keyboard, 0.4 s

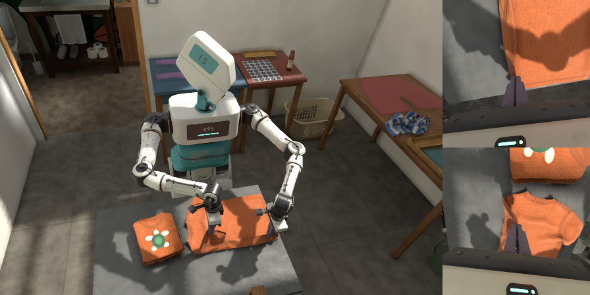R 21 1159 706, 1 100 0, -24 1 97, 3. L 292 1214 729, -2 100 7, -24 -7 97, 2. Base. Camera 2069, 4 68 73, 100 -6 0

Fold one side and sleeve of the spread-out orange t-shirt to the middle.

R> a1 r7 w3 L> r3 w3 x2
